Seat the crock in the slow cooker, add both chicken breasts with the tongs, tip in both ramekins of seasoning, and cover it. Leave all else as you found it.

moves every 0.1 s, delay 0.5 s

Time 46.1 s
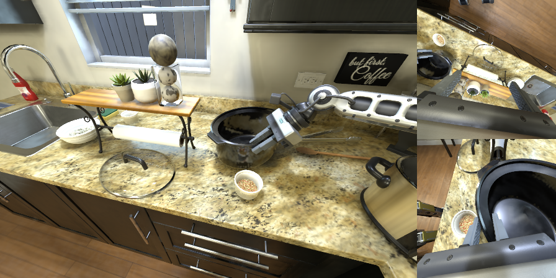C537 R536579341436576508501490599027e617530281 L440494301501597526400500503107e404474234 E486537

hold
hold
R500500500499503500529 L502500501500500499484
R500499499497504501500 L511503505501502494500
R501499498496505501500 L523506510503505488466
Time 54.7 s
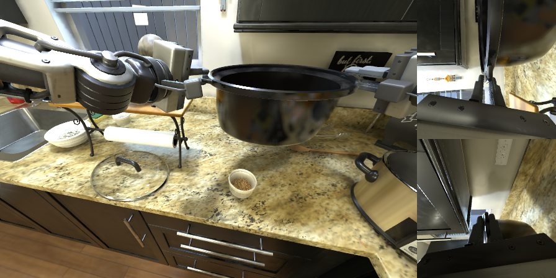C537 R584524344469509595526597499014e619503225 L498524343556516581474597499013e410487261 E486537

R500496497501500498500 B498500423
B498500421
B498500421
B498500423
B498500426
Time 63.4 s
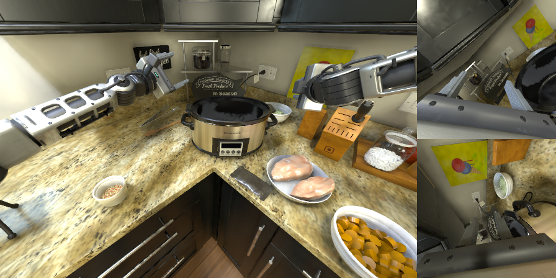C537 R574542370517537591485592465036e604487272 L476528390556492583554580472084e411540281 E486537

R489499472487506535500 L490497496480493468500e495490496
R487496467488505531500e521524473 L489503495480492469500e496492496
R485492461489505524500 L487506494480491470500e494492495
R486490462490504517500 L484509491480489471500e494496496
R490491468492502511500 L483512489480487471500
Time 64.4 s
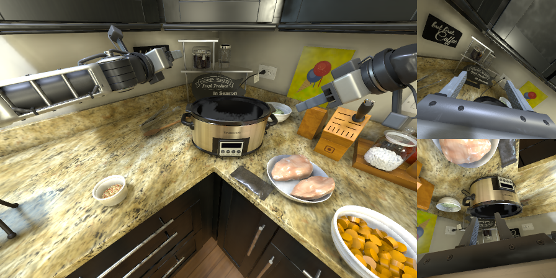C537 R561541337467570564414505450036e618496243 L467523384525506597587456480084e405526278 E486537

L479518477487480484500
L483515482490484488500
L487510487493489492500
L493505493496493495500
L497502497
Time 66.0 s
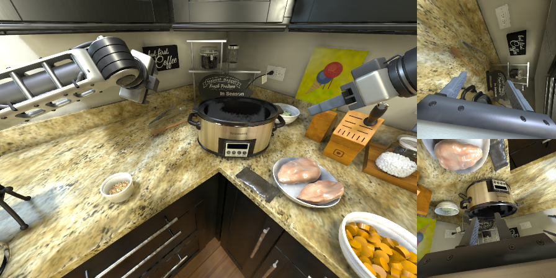C537 R565540331468571563411501454036e619498234 L454539369490548587533419548084e403529280 E488537

hold
hold
hold
hold
hold
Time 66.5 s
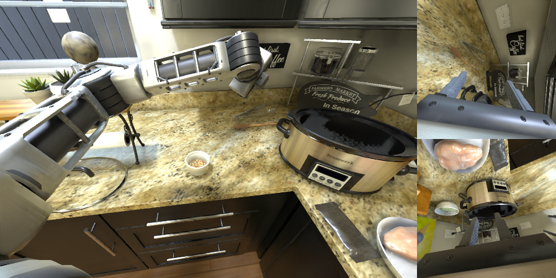C538 R613540275510571570401501513036e602497165 L544539370542548577555419520084e450529326 E523538

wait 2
B506500496
B520500487
B535499478
L503503503 B543499474
B540499475
R500500499 L500499499 B528500482
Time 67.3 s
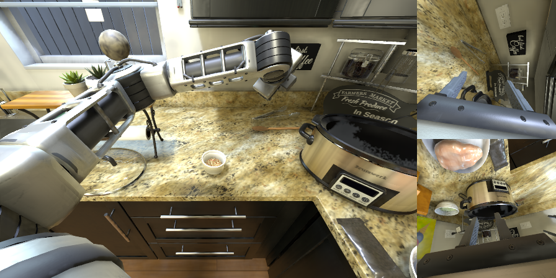C538 R616540266515571569402501521036e597497157 L555539366548548574556419516084e459529329 E528538

B512500491
B501500493
L498498498 B497500485
B498500473
B500500461
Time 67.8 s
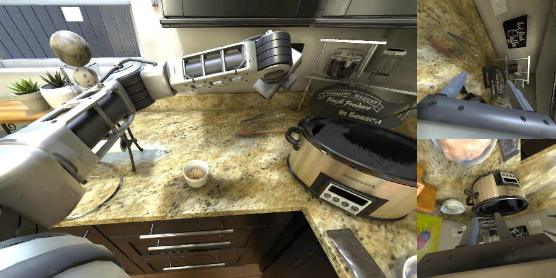C538 R616540266515571569402501521036e596497156 L555539365548548574556419516084e458529329 E528538

L502501500 B501500451
R500500499 B501500443
L501500499 B500500436
R500500499500501501500 B500500430
B500500425
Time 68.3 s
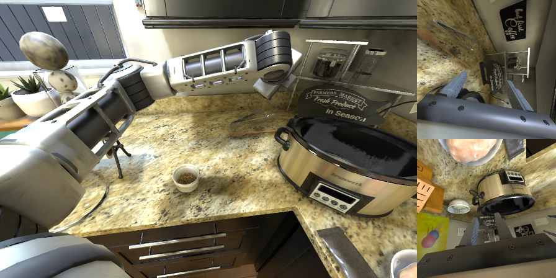C538 R616540266515570569402501521036e597497157 L555538366548548574556419516084e459529329 E528538

R501500499500500500500 B500500422
B500500420
B500500421
B500500423
L500500500 B500500427
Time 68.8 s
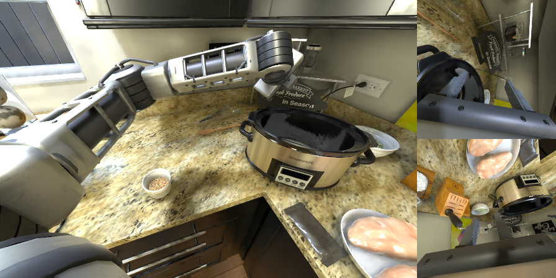C538 R616540266515571569402500521036e596497156 L556539365548548574556419516084e459529329 E528538

B500500432
B500500438
R499500501 B500500446
B500500456
L499500501 B500500466
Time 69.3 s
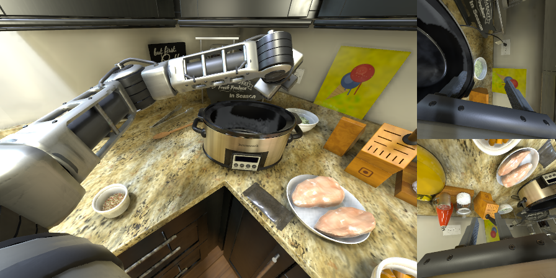C538 R617540265515570569402500521036e596498156 L556539365548548574556419516084e459529329 E528538

R500500501 B500500476
B500500487
R500500501 L498500501
hold
L499500500
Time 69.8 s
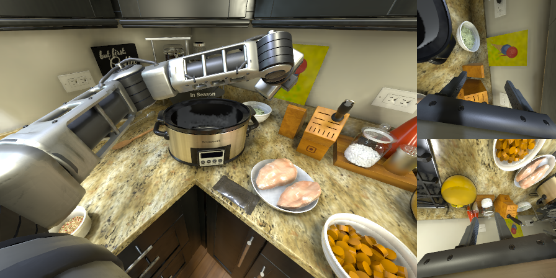C538 R616540266515570569402500521036e596497156 L556539365548548574556419516084e459529329 E528538

hold
R500500500
hold
hold
L494502506497496497500
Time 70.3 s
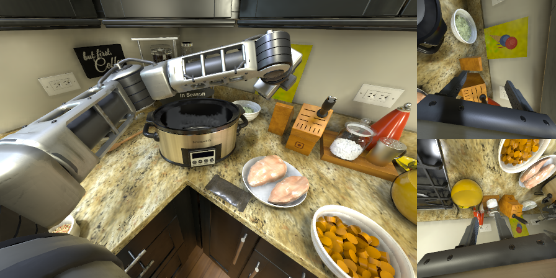C538 R616540266515571569402500521036e597497157 L555538366548548574556419516084e459529329 E528538

L486503512493492493500
L477506520488487489500
L471507525485483485500
L465509529483479481500
L460510531481477479500
L457510531481476478500
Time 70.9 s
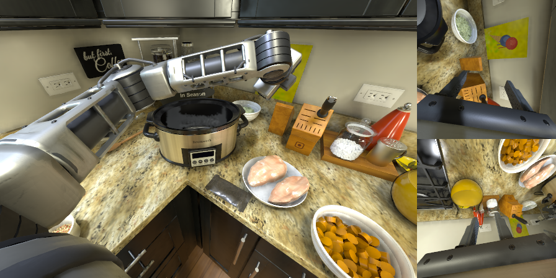C538 R616540266515571569402500521036e597497157 L554539367547548574555418518084e458529329 E528538

L457510529481476478500
L457510527482475478500e478508497
L458510525483475477500e477507496
L458510523485474477500
L458511522485474477500
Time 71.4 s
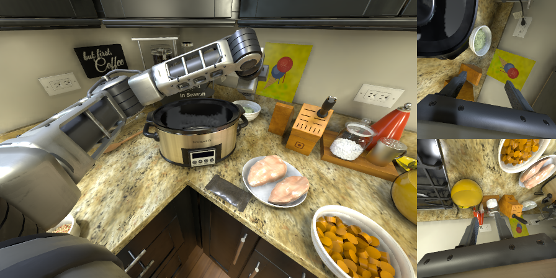C538 R616540266515571569402500521036e597497157 L538543380538557573517418555084e449535330 E528538

L460511521486474476500
L460511520487474476500
L461511519488474476500
L461512518488474475500
L461513517488473475500
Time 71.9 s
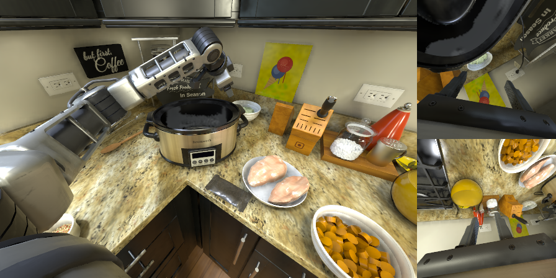C538 R616540266515570569402500521036e597497157 L515548395531566569455446571084e438540328 E528538

L461513516489473475500
L462514515490473475500e483506492
L462515515490473475500
L461515514491473476500
L461515512491473476500
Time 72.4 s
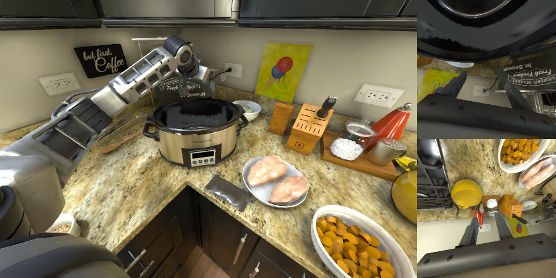C538 R616540266515571569402500521036e597497157 L493554405529569566411494546084e428546325 E528538

L460515510491473475500
L460515509491472475500
L459516508492472475500
L459516507492472476500
L458516505492472476500
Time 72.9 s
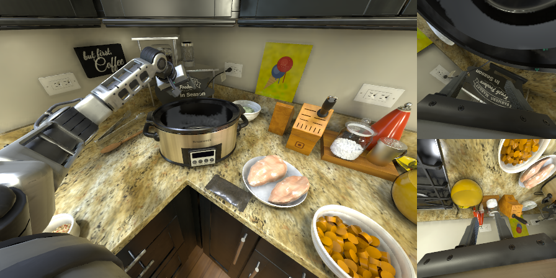C538 R616539266515571569402500521036e597497157 L472562414527569567409542494084e420550320 E528538

L458515503492472475500e487501490
L457515501492472475500
L457514499492472476500
L457515497493472476500
L456514496493471476500
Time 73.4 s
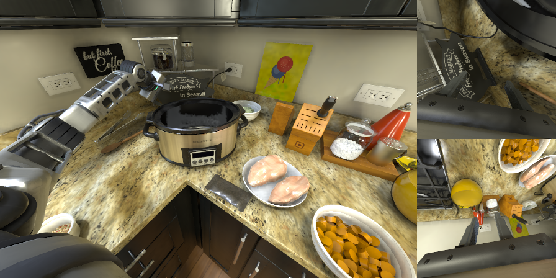C538 R616539266515571569402500521036e597497157 L450570418524568569453570447084e413553315 E528538

L456513495493471476500
L457511494494471476500
L457511492494471477500
L458509490495472477500
L463508491496475480500
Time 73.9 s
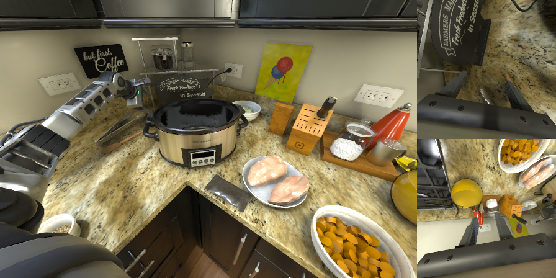C538 R616540266515571569402500521036e597497157 L427579419518568571520568429084e406555310 E528538

L469506492497479483500e491495493
L478504494498485488500
L485503496498490492500
L493502498499495496500
hold
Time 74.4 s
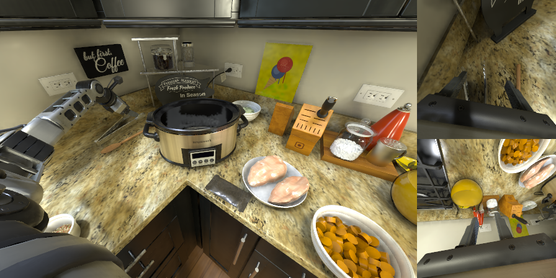C538 R616540266515571569402500521036e597497157 L403585415511570571579537451084e401555305 E528538

hold
hold
L497514500500499500500
L494529499500498500500
L494535499
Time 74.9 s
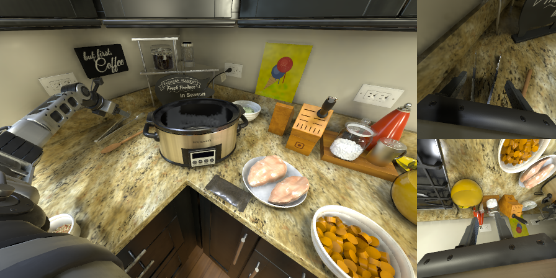C538 R616540266515571569402500521036e597497157 L392587412508571570594517472084e398553302 E528538

L494531500500499500500
L496524501
L498516501
L499508500
hold
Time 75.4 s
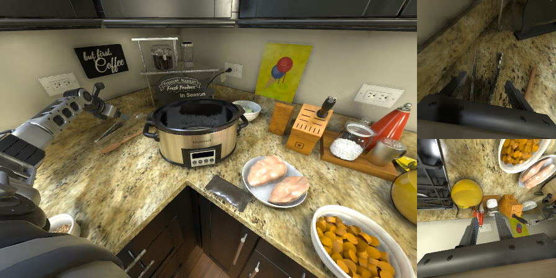C538 R616540266515571569402500521036e597497157 L391593412507571570595517473084e399556302 E528538

hold
L500499500500500500460
L500499500500500500460
L500499500500500500460
L500500500500500500490
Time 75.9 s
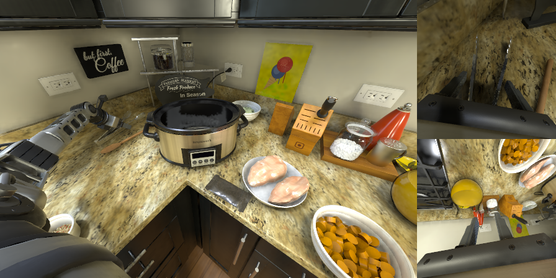C538 R616540266515571569402500521036e597497157 L389604412506571570595517474084e402560303 E528538

L499500500500500501490
L499500500500500500490
L500499500500500500490
L500500500500500500490
L500500500500500500490
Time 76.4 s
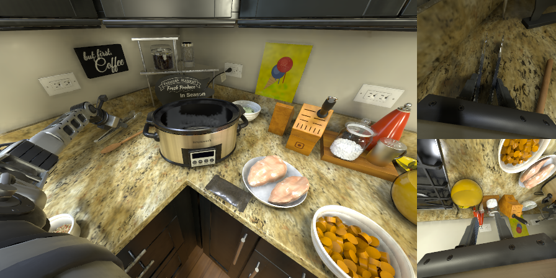C538 R616540266515571569402500521036e597497157 L389604412506571570595517474040e402560303 E528538

L500500500500500500490
L501500500500500500492
L500500500500500500492
L500500500500500500492
hold
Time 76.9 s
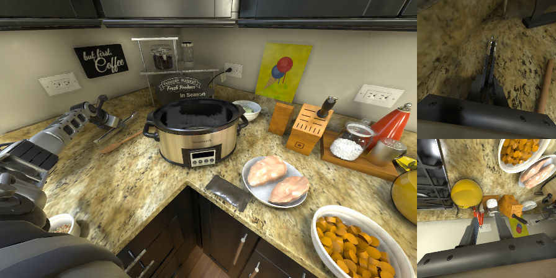C538 R616540266515571569402500521036e597497157 L389604412506571570595517474016e402560303 E528538

hold
Le498497500
Le495491500
Le493486500
Le494487501
L500499500e496489501
Le496487502
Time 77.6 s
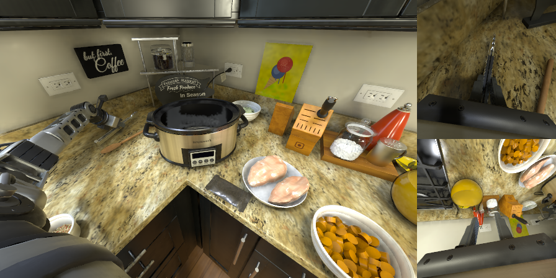C538 R616540266515571569402500521036e597497157 L389604412506571570595517474016e402560303 E528538

hold
Le498490502
L500500500e499490502
Le499489502
hold
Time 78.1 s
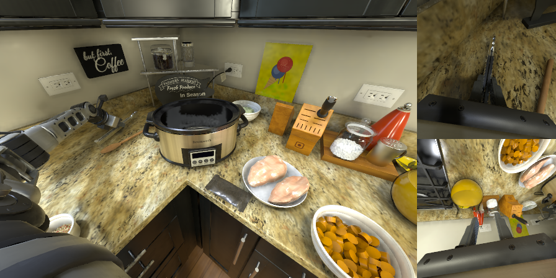C538 R616540266515571569402500521036e597497157 L389604412506571570595517474016e400554303 E528538

Le499491502
hold
Le500491502
hold
Le500493502
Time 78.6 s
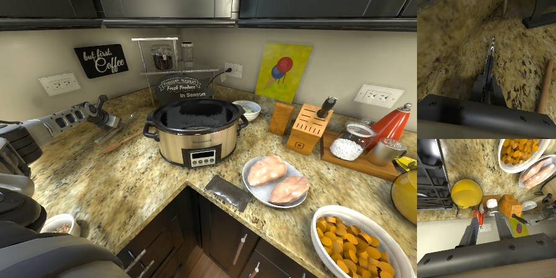C538 R616540266515571569402500521036e597497157 L389604412506571570595517474016e399549304 E528538

hold
Le501492502
hold
Le502491503
hold
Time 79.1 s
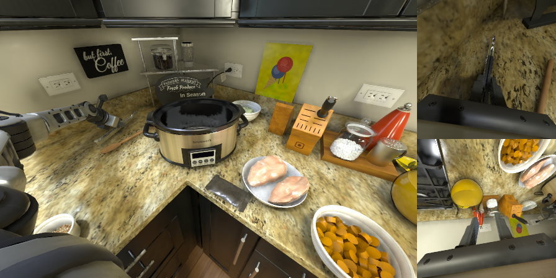C538 R616540266515571569402500521036e597497157 L389604412506571570595517474016e398545305 E528538

Le502492503
hold
hold
hold
hold
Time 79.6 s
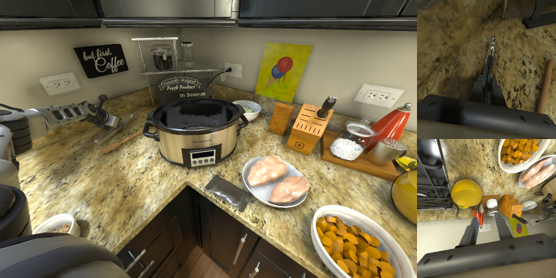C538 R616540266515571569402500521036e597497157 L389604412506571570595517474016e399541307 E528538

L500485499
L503471496499502500500
L511465486496506499500
L523468474492511498500
L533475462488517498500
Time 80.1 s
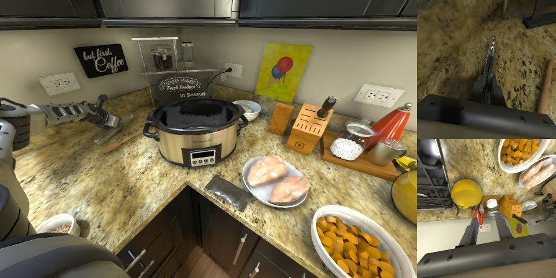C538 R616540266515571569402500521036e597497157 L389604412506571570595517474016e399539308 E528538

L539483452486522498500
L537487445485525500500
L530487441485527504500
L519489437487529509500
L510490434489531513500
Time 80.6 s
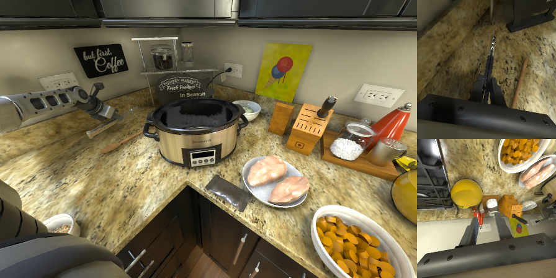C538 R616540266515571569402500521036e597497157 L396590404515576563592513462016e393534300 E528538

L503491433490532516500
L501491435491533517500e492505476
L506490440492534516500e493505479
L513488447494534515500e496503486
L523486458497535513500
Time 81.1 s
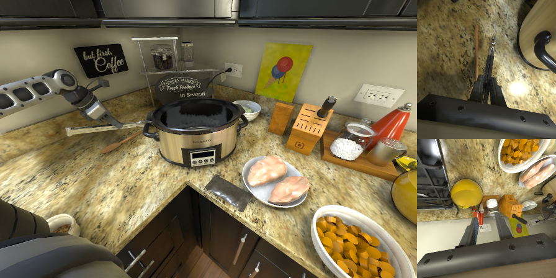C538 R616540266515571569402500521036e597497157 L411583374529591530562506422016e385534287 E528538

L532484470500537511500
L543484482502537508500
L551483491504537506500
L555482496505537505500
L557482498506537504500
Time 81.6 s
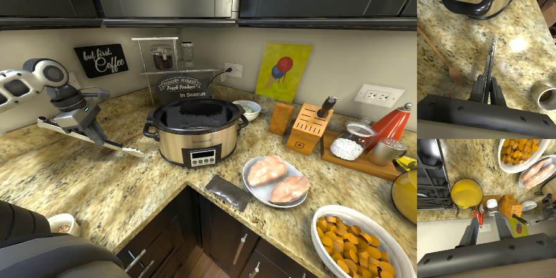C538 R616540266515571569402500521036e597497157 L414577343510599506505506400016e380536275 E528538

L557482499506537503500
L557482499506537503500
L557482499506536503500
L557481499506536503500e534482538
L557481499507536504500e538480536
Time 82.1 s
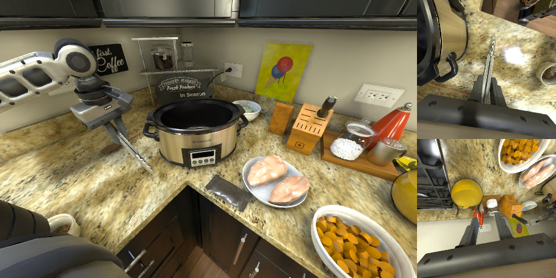C538 R616540266515571569402500522036e597497157 L439568336501600510440509421016e384533285 E528538

L557481499507536504500
L559484498507535503500
L560485498509534502500
L562489496512532500500
L563493493514529498500
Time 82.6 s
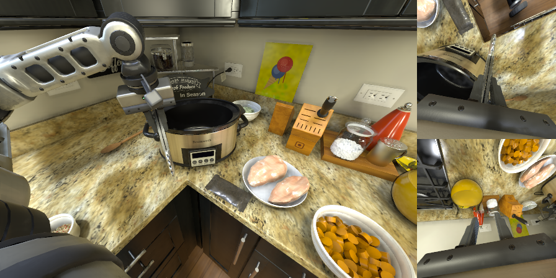C538 R616540266515571569402500522036e597497157 L470558335505598520403509478016e399527307 E528538

L563498491517524496500e542492513
L563502490519521494500e541494510
L563505488521518492500e543497508
L562507487521516490500
L559508487520514490500
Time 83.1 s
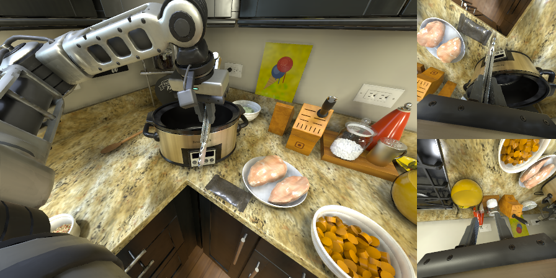C538 R616540266515571569402500522036e597497157 L503551333516594531409502541016e423519322 E528538

L553507488519513490500
L541505490515510492500
L528503493509507494540
L513502497504503497540e509500499
L504501500502501499540
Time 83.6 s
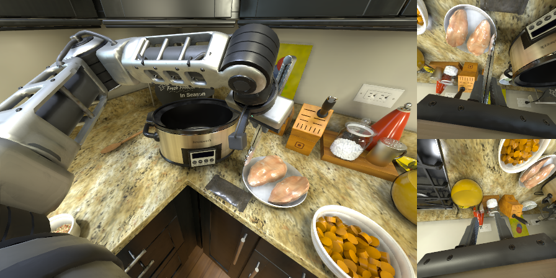C538 R616540266515571569402500522036e597497157 L537553327541575552429490570016e446517328 E528538

L500499501
hold
hold
hold
hold
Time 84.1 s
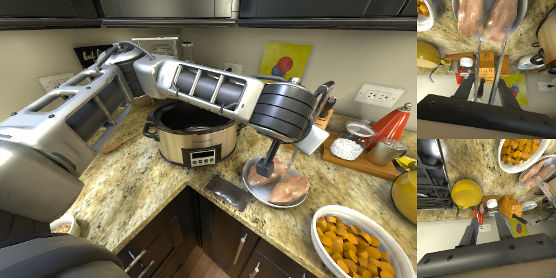C538 R616540266515571569402500521036e597497157 L553555323555559559438482576061e461520328 E528538

hold
hold
L496499505500500500533
L493499510
L498505510
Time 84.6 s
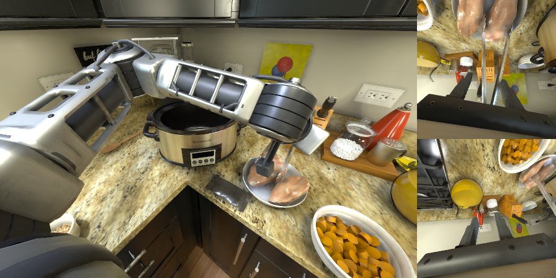C538 R616540266515571569402500521036e597497157 L553555323555559559438482576061e461519328 E528538

L505512509
L508516508499500500500
L507517507498501500500
L504519506498502501500
L502519505498502501500
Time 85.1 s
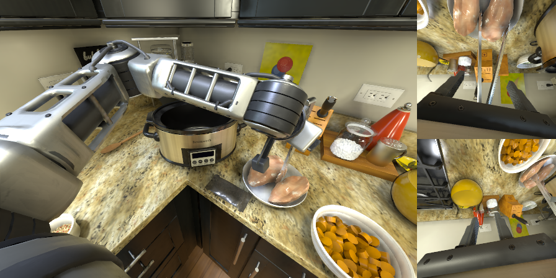C538 R616540266515571569402500521036e597497157 L551555326555559559438482576094e459520328 E528538

L501519504497502500500
L500520503496503500500e493506501
L500519503496503501500e494507501
L500516503497502501500e495507501
L500510502
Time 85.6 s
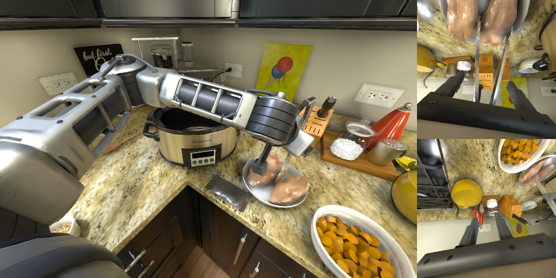C538 R616540266515571569402500521036e597497157 L555564329556561556439484578094e459525329 E528538

L500503500499501500500
hold
L500500500500500500500
L500500500500500500481
L500500500499500501500
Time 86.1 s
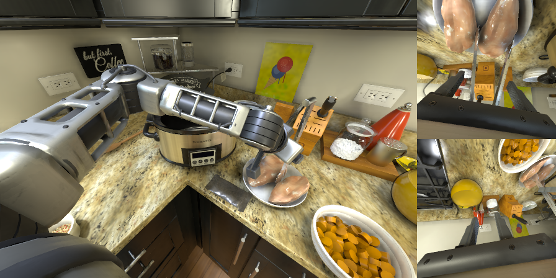C538 R616539266515571569402500521036e597497157 L555573331558565550443488581094e456529329 E528538

L500499500499500502482
L500499500499500503500
hold
L500499501499499501500
L499499501500499501495
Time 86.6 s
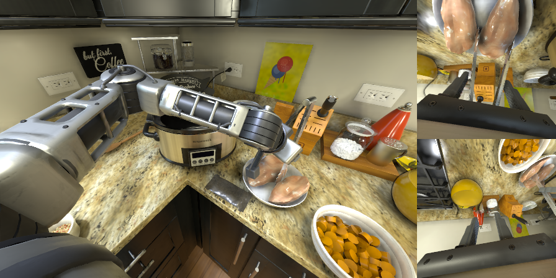C538 R616539266515571569402500521036e597497157 L555574331558565549443488582075e456530330 E528538

L500500500500500500500
hold
hold
L498501501498500499500
L496501503495500497505
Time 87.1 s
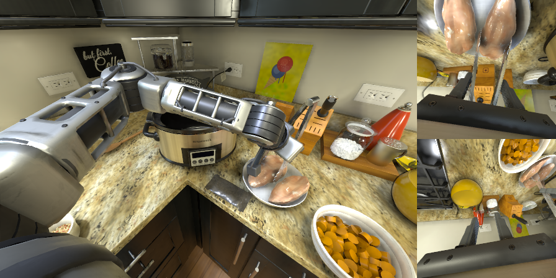C538 R616539266515571569402500521036e597497157 L555573331555568549443488581061e457529329 E528538

L494502504493500495500
L495503504493500495500
L497503502495500497500
hold
hold
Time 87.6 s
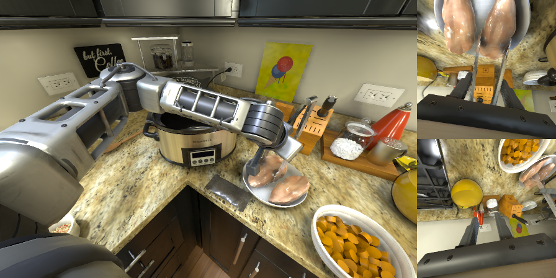C538 R616539266515571569402500521036e596497157 L554573332556568547443490582060e456529330 E528538

L500502500499500500490
hold
L500502500499500500490
L500502499499499500490
L501502500499499500490
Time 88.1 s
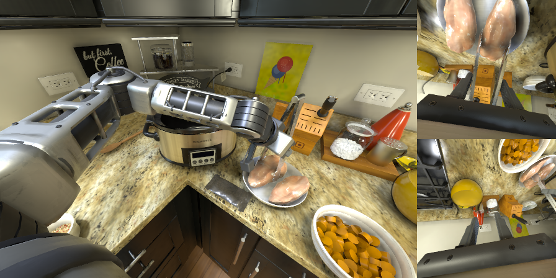C538 R616539266515570569402500521036e597497157 L552574333560568542443499582060e450531330 E528538

L501503500499500500490
L500503500499500500490
hold
hold
L501495499498500500500
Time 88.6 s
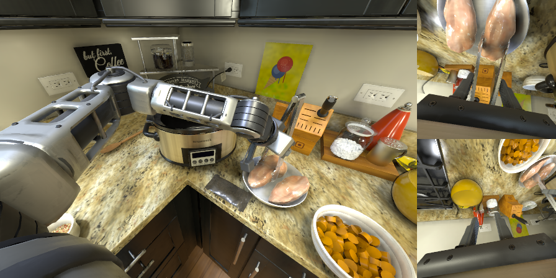C538 R616539266515570569402500521036e597497157 L552574333560568543443499582054e450531330 E528538

L501485499497500500500
L501472499
L501461500e500477498
L500460500
L500467500
L500481499
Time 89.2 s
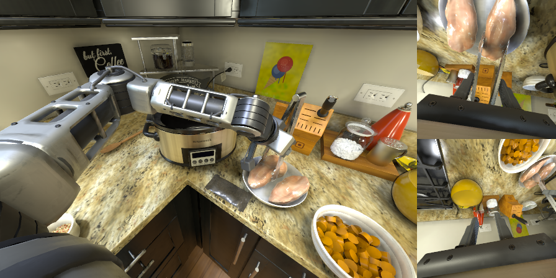C538 R616539266515571569402500521036e597497157 L552572333559569541443500582053e450531330 E528538

hold
L499498500
hold
L499497500
L496487503
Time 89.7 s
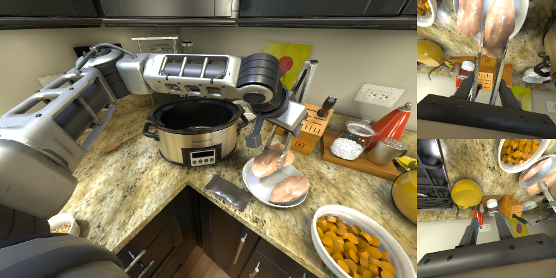C538 R616539266515571569402500521036e597497157 L553556333560569541443501582052e450522329 E528538

L491475506501500499500
L486463509502499499500
L482457510e483482495
L480453513501498499500e481482494
L477454515501498499500e481484493
